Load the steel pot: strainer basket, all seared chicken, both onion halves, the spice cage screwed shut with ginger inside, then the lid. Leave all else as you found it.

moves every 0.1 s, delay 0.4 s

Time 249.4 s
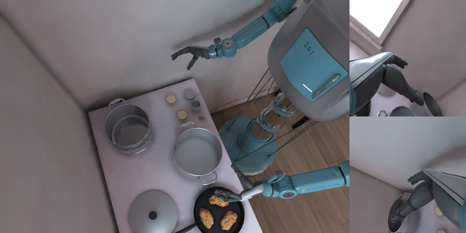C569 R511756413425510435442535573096t515488623i521606624m504606625e620721459 L553753281419513557557502582096t515512623i521394624m504394625e668718289

hold
R499499491500497502500t500506501i500494501m500494500
R496497477500493505500t500511501i500489501m500488500
R494496463500489508500t500511501i500488501m500488500
R493496453501486510500t500512500i500489500m500488500
R494497448502484510500t500512500i500489500m500488500
R495499447503483509500t500512500i500490500m500488500
R497502448504482508500t500512500i500489500m500488500
R499505448505482506500t500511500i500489500m500488500
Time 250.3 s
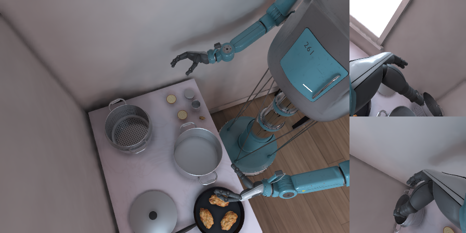C569 R510755401432504427431529566079t515500624i521593626m504594625e618723455 L553753281419513557557502582096t515512623i521394624m504394625e668718289

R499508452509479501500t500510500i500489500m500493500
R496510458515475495500t500503500i500494500m500495500
R493511471518476491500t500503500i500497500m500497500
R491512485518481489500t500500499i500498500m500499500e505507470
R492515495518485488500t501508498i500493498m500497499
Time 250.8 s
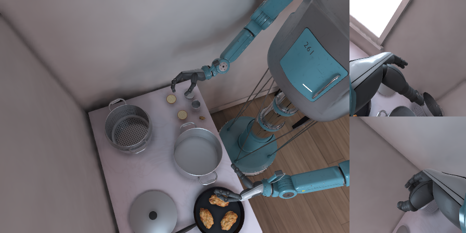C569 R510755373458502409410514542042t515518625i521575626m504575625e601724451 L553753281419513557557502582096t515512623i521394624m504394625e668718289

R486520507523489486500t500502500i500500499m500499500e489501477
R477522519529493484500t500506499i500497499m500498499e474496485
R470517532531500485500t500511498i500494499m500496499e469493489
R468509539530506487500t500498501i500502501m500500501e470491491
R467496535529512492500i500505501m500502501e472490485
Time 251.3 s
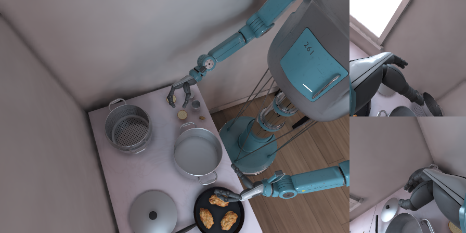C569 R508764362495535407403522513029t516524623i521567625m504570625e595725441 L554753281419513557557502582096t515512623i521394624m504394625e668718289

R464483527529517496500e471488479
R465471517528521501500m500501500e469485479
R468465511525522505500e469483479
R472460509521522507500e471481482
R476458508518521508500e474481480
